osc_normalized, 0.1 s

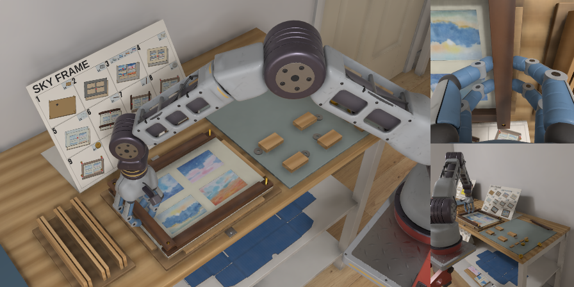R 815 412 854, 0 0 -100, 16 99 0, 20, tips 19 -16 146, 18 19 146, -18 19 146, -18 -17 146. Base. Camera 155 914 1919, 45 -53 -72, -76 -65 0

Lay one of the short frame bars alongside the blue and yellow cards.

[0.000, -0.001, -0.015, 0.000, 0.000, 0.000, 0.92, 0.000, 0.000, 0.000, 0.000, 0.000, 0.000, 0.000, 0.000, 0.000, 0.000, 0.000, 0.000, 0.000, 0.000, 0.000]
